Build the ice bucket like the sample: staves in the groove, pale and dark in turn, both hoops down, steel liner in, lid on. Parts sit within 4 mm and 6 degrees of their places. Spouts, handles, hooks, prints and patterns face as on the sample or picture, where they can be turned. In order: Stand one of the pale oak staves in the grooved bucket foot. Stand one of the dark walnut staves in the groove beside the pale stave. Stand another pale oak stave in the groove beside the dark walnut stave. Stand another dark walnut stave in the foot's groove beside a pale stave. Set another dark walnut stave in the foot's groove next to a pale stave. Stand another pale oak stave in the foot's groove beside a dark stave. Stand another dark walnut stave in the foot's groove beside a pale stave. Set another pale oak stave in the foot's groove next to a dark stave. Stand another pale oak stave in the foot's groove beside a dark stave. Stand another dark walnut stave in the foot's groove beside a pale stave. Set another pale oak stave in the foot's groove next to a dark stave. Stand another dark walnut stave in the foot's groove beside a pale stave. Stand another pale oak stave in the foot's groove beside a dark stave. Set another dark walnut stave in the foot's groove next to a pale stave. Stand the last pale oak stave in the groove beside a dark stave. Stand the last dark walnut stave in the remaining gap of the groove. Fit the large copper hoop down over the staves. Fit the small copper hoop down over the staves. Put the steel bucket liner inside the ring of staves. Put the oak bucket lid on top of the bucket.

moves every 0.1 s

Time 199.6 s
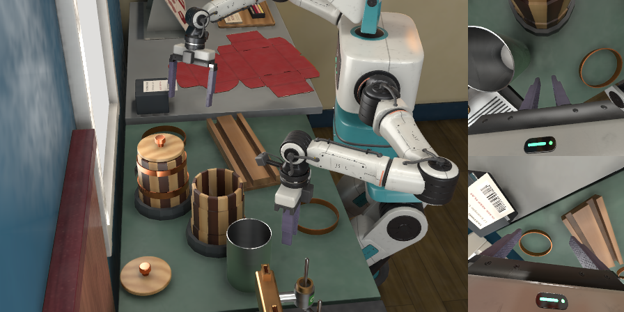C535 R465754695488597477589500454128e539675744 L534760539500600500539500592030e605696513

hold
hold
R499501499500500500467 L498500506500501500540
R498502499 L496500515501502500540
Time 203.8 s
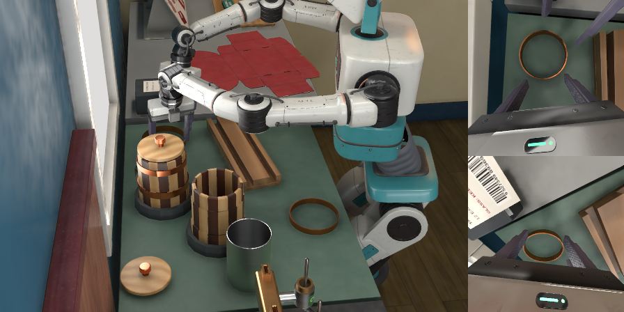C535 R454768690488597477589500454095e531687731 L451768656490597524593500536095e513701589

R499518497 L499517497
R499520498 L499520498500501500500
R500518499 L500518499
R500514500 L500514500
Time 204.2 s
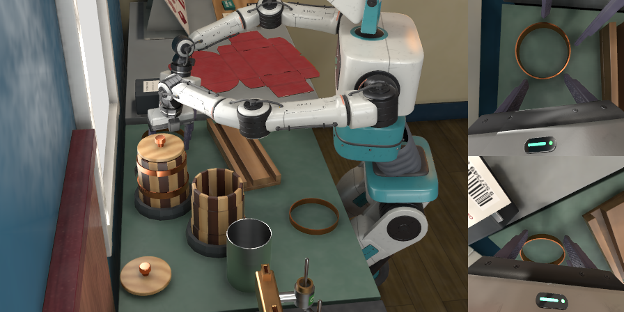C535 R453776689488597477589500454095e530692730 L451776656491597524594500535095e514705589

R500507500 L500507500
L500502500
hold
hold
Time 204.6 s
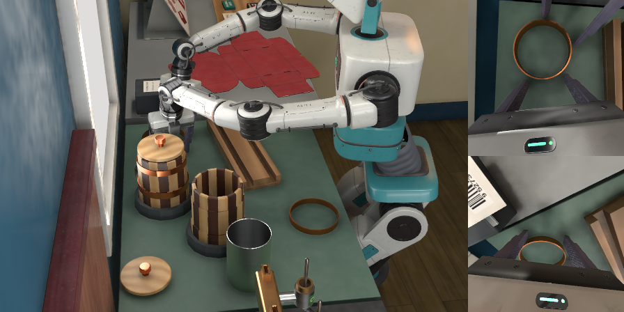C535 R453778689488597477589500454095e530693729 L451778655491597524594500535095e514706590

R498500496 L499500504
R497500492 L497500508
R497500490500501500500 L498500510500499500500
R498500491500502500500 L499500510500498500500
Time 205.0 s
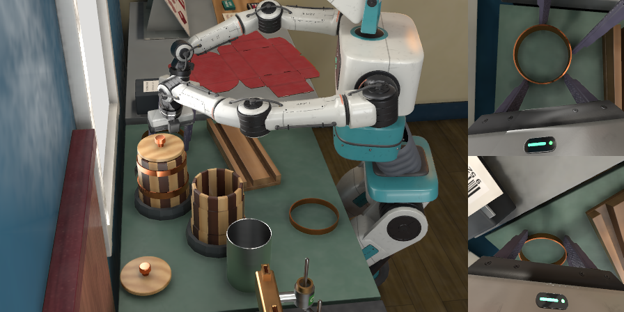C535 R452778687488597477588500453095e529694727 L450778658491597524593500536095e514706593

R499500495500502500500 L499499505500498500500
R501499495 L500498504
R501494496 L500493504
R501487496 L500486504
